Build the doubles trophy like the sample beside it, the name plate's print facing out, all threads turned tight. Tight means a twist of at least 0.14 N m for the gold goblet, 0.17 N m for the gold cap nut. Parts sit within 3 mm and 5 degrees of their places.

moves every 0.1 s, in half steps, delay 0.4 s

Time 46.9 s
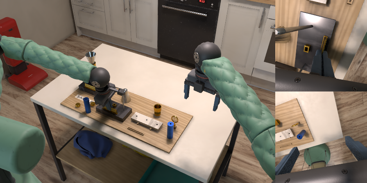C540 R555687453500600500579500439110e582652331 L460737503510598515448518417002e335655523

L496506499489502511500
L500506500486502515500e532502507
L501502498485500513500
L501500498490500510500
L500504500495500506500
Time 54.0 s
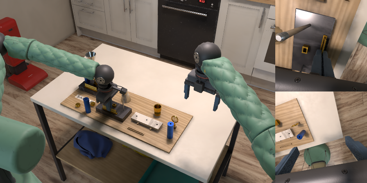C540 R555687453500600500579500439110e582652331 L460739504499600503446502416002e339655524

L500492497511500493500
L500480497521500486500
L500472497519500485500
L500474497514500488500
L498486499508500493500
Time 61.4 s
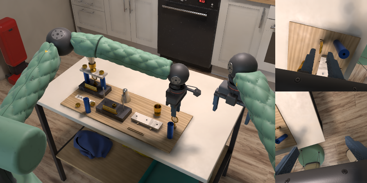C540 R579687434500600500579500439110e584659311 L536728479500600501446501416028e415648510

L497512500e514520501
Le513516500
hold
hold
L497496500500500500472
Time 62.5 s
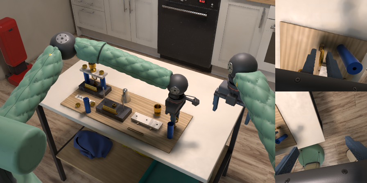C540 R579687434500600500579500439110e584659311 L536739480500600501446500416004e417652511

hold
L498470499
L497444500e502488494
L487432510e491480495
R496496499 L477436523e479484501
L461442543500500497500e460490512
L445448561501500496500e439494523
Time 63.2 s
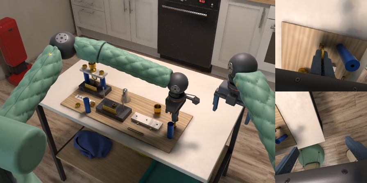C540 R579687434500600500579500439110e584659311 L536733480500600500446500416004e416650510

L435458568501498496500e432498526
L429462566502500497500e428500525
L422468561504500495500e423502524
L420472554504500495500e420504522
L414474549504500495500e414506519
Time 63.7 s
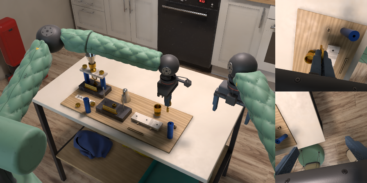C540 R579687435500600500579500439110e584659312 L525718493503600501447502415003e399644514

L410480541501500496500e414508517
L403484534501500496500e408510515
L399488526502500497500e406514511
L398498517502500497500e405518508
L401506510501500496500e407522506
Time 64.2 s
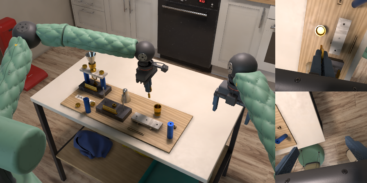C540 R579687434500600500579500439110e584660311 L502712508508600504447507416003e372643520

L402518502502500494500
L408530497504500495500
L430542496
L452550496501500498500e465532506
L472544496e484522505
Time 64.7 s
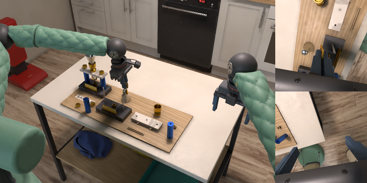C540 R579687434500600500579500439110e585660311 L475713512513599506447512416003e342647521

L488530499e501516506
L496514499
L498502499
hold
hold
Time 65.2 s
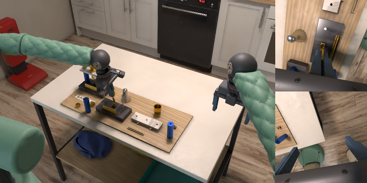C540 R579687434500600500579500439110e585660311 L464725511515599507448514416003e331654522

L498504499
L498512499
L498510499
L497506500
hold
L497502498
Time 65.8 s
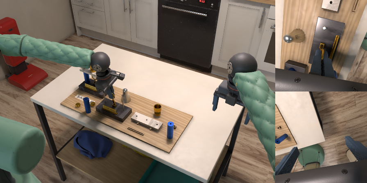C540 R579687434500600500579500439110e585660311 L464727511514599507448514416003e331655522

L496504499
L494504498
L493504499
L493504499
L494506501497500508500
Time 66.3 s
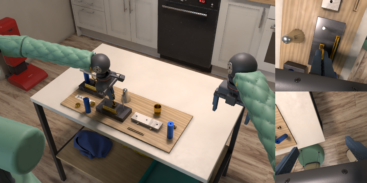C540 R579687434500600500579500439110e585660311 L463728511515599508448515416003e331655522

L499506502493502515500
L504504501491502518500
L504502501492500517500e551490506
L504504501496500512500
L502506501497500508500
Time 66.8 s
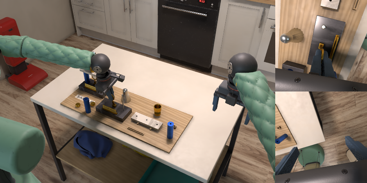C540 R579687434500600500579500439110e585660311 L463729512510599505446510416003e333655523

L498508499
L497508500
L497504500
hold
hold
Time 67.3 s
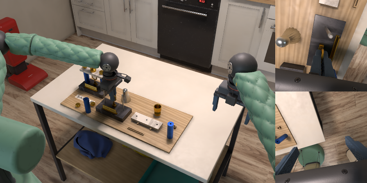C540 R579687434500600500579500439110e585660311 L465731512500600500446500416003e340654524

L497502500500500500513
hold
hold
hold
L498498499
hold
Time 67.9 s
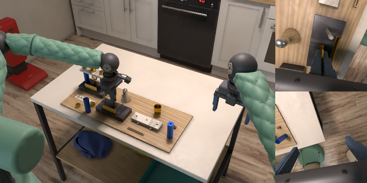C540 R579687434500600500579500439110e585660311 L465731512500600500446500416009e341654524

hold
hold
hold
hold
hold
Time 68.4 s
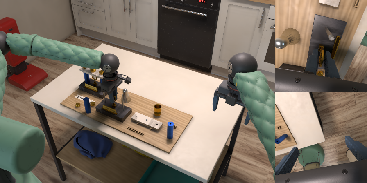C540 R579687434500600500579500439110e585660311 L465732512500600500446500416016e341654524

hold
hold
hold
hold
L497468500
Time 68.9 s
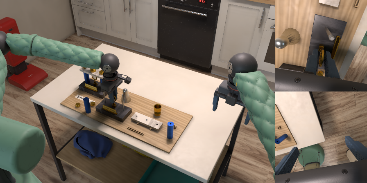C540 R579687434500600500579500439110e585660311 L465732512500600500446500416016e341654524

L496436499500500500532e501480493
L484414498e490472487
L468410498e474476485
L439428501e445492486
L410458501e421512487
L398490502e410526486
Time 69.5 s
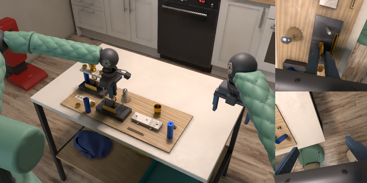C540 R579687434500600500579500439110e585660311 L463721512500600500446500416022e338650522

L398514502e410538486
L412536500e425546490
L432550500e444546494
L458548498e470534500
L483536499500500500500e494522505
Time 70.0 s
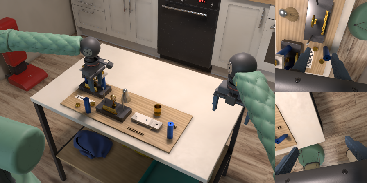C540 R579687434500600500579500439110e585660311 L441712512500600500446500416048e314653516

L496518499e504508505
hold
hold
hold
hold
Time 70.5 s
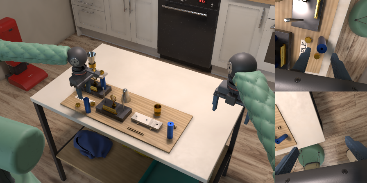C540 R579687435500600500579500439110e585660311 L431723513500600500446500416048e304661515

hold
L500498497
L501498496
hold
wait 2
L501514498
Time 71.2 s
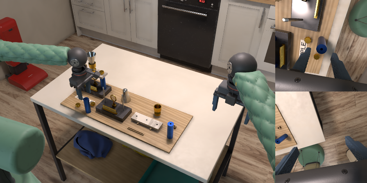C540 R579687435500600500579500439110e585660311 L431723512500600500446500416048e305661515

L502530497
L500538497
L498538499
L498530499
L498520496
L500508497
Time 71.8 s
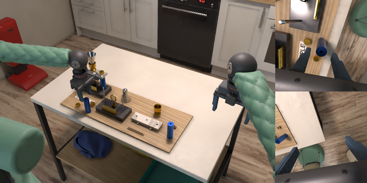C540 R579687434500600500579500439110e585660311 L431728512500600500446500416048e305663516

L498500499
L498498499
hold
L498498499500500500460
L498498499500500500460
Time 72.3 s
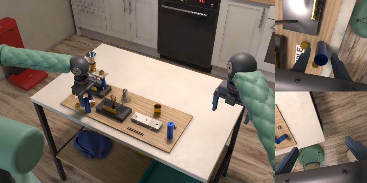C540 R579687435500600500579500439110e585660311 L431734512500600500446500416048e306665517

L498496499500500500460
L498496499500500500475e510492503
hold
hold
hold
L501470498
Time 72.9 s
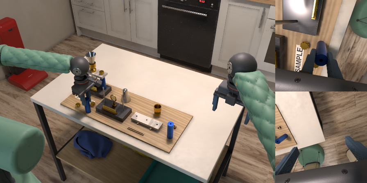C540 R579687435500600500579500439110e585660311 L431734512500600500446500416025e306665517

L504440501
L515416504498500499500e517470498
L527406508497500498500e528462499
L536402513498500496500e537460501
L541406516e543458503
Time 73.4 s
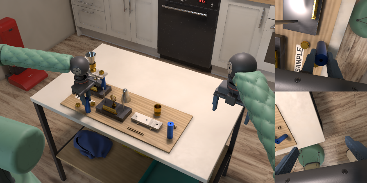C540 R579687435500600500579500439110e585660311 L432730512500600500446500416025e306663516

L543410516500500497500e550458504
L548410517500500497500e555460504
L545422517500500497500e552466505
L539438515498500499500e549474505
L528460509e539482505
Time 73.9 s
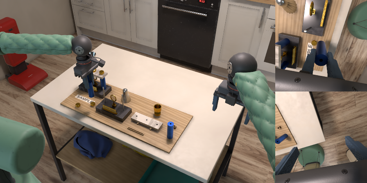C540 R579687435500600500579500439110e585660311 L441706515502600498446500416025e314651515

L519474508500500497500
L508488503
L500496500
hold
hold
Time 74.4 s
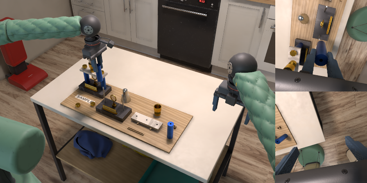C540 R579687435500600500579500439110e585660311 L452689519504600497446500416025e323644516

hold
hold
L496498499
hold
hold
L497496500
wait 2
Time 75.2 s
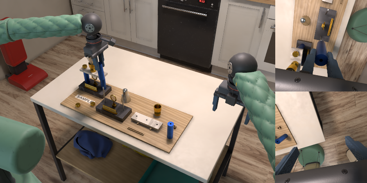C540 R579687434500600500579500439110e585660311 L452688520505600497446500416025e323644516

L498518499
L498538499
L498548499e510516510
L497544498
L497532498
L498518499
L500510497
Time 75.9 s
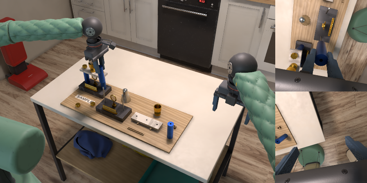C540 R579687435500600500579500439110e585660311 L452696520505600497446500416025e323647517

L498508499
L496508499
L496506499
L496506499
L497508500
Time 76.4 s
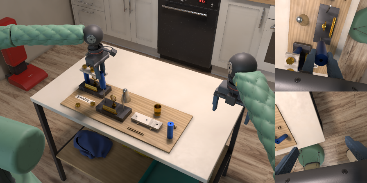C540 R579687434500600500579500439110e585660311 L452702520505600497446500416025e323649518

hold
hold
hold
L500512497504500505500
L502530497505500506500e531494506
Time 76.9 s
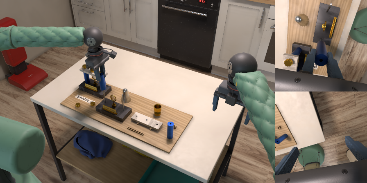C540 R579687434500600500579500439110e585660311 L452704520505600497446500416025e323651518

L502552497505500506500
L500566497504500505500
L497572498
L498566499e515524514
L498548499e513516510
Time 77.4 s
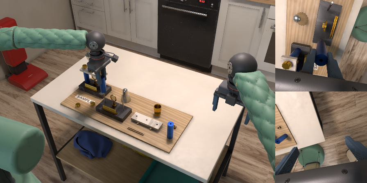C540 R579687434500600500579500439110e585660311 L453711520501600500446500416025e326650519

L497528498e512510507
L497510498e511510506
L498500499e509506505
hold
hold
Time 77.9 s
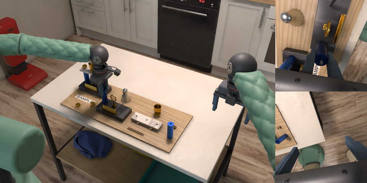C540 R579687435500600500579500439110e585660311 L453727519500600500446500416025e327655521

L498498499500500500515
hold
hold
hold
hold
hold
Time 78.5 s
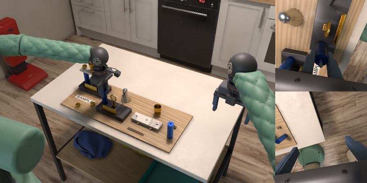C540 R579687434500600500579500439110e584660311 L453728519500600500446500416040e327656521

L497470500
L498442499
L505434494e514476495
L517440485500500500508e528472496
L545456469e556472503
L571474451e584472507
L584488441e599472506
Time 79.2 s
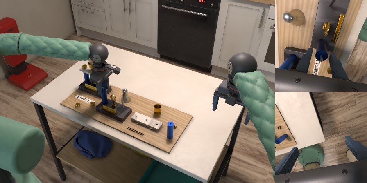C540 R579687434500600500579500439110e584660311 L453720519500600500446500416040e327652520

L585496439e600478504
L582498440e602482503
L579500440e602484498
L580502443e602488496
L580504443e603494494
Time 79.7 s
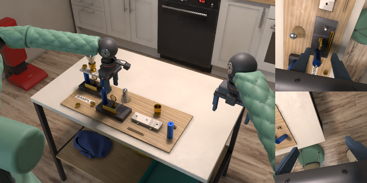C540 R579687435500600500579500439110e585660311 L470712508499600500446500416048e347644520

L581508441e606498491
L581510441e605500488
L580510443e603502484
L581510441e604506480
L580514443e603510478
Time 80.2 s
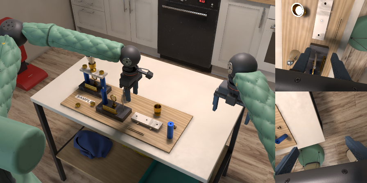C540 R579687434500600500579500439110e585660311 L493713492499600500446500416048e374639518

L578514444e600514476
L573516448e595516475
L565522452e587520476
L545522464e566522483
L523518480e542522492
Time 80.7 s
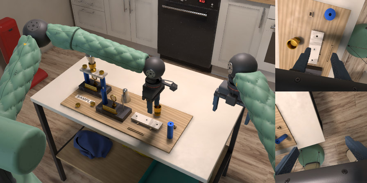C540 R579687434500600500579500439110e584659311 L516717476499600500446500416048e400638511

L508508493
hold
L497496500
hold
hold
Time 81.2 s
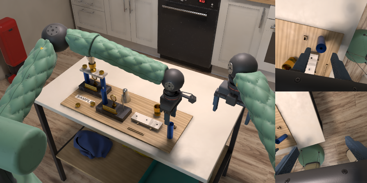C540 R579687434500600500579500439110e584659312 L530723466499600500446500416048e413641507

hold
L497514500
L497530500
L498538499
L498538499e519526505
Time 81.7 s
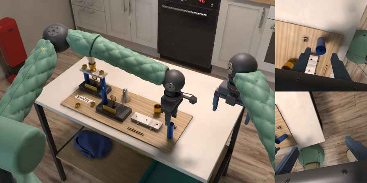C540 R579687434500600500579500439110e584660311 L530723466500600500446500416048e413641507

L496530499e516520502
L496518499e513518503
L497508498e513518503
Le512514501
L497498500
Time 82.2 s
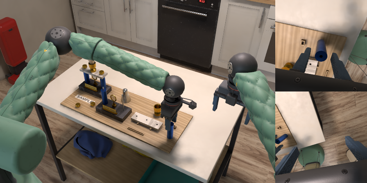C540 R579687434500600500579500439110e584659311 L530732466500600500446500416048e415645508

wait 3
L497498500500500500460
L497498500500500500460
L498496499500500500460
L497496498498500499471
hold
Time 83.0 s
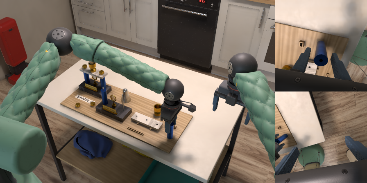C540 R579687434500600500579500439110e584659311 L530735466500600500446500416048e415646509

hold
hold
hold
hold
hold
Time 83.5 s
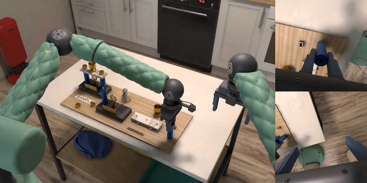C540 R579687434500600500579500439110e584659311 L530735466500600499446499416026e415646509

L487468507
L475440516501500498500e476482502
L454428530e453476509
L437426542e432480519
L428428550498500499500e422486523
L424432552e418490520
L421438553498500499500e417494519
L423438554498500499500e417496516
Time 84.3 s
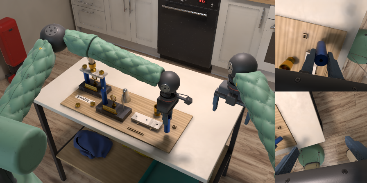C540 R579687434500600500579500439110e584659311 L523723471501600500446500416026e402640511

L421440553498500499500e419500513
L421442553e417504512
L420442554498500499500e421506510
L420444554e421506507
L425450551e431508505
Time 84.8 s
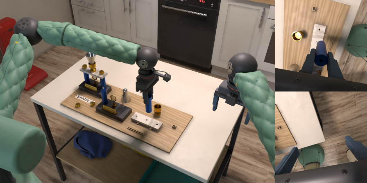C540 R579687434500600500579500439110e584660311 L502705486503600498446500416026e375636516

L436458544500500500500e444510504
L454474530e464510505
L468484521e480508502
L484492511
hold
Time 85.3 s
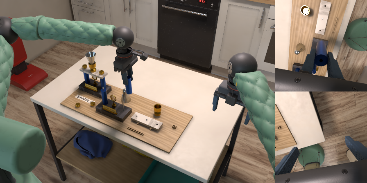C540 R579687434500600500579500439110e585660311 L481691501504600497446500416026e352636517

hold
L496518499
L494538501
L496548502
L497544500e511520511
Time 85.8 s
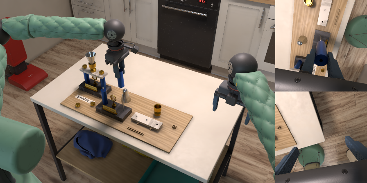C540 R579687434500600500579500439110e585660311 L476689505504600497446500416026e348637517

L497532498e509512507
L497518498
L498510499
L497508500
L496506499
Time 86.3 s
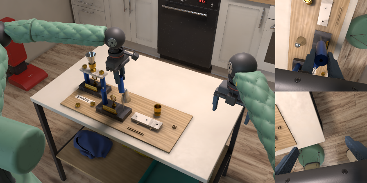C540 R579687435500600500579500439110e585660311 L476699505504600497446500416026e348641519

L494506501
L494508501
L496510499500500500500
hold
hold
